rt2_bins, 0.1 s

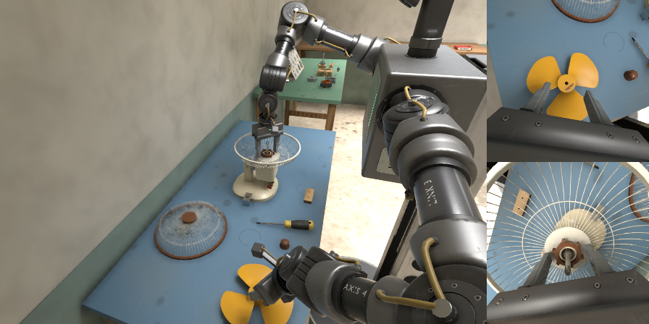R 457 -65 189, 0 0 -100, 70 72 0, 66. L 318 421 92, 46 -24 -86, -47 -88 0, 64. Base. Camera 206 800 728, 32 -78 -55, -93 -36 -3

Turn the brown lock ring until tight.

0 128 128 128 128 128 128 103 128 128 128 128 128 128 106 128 128 128
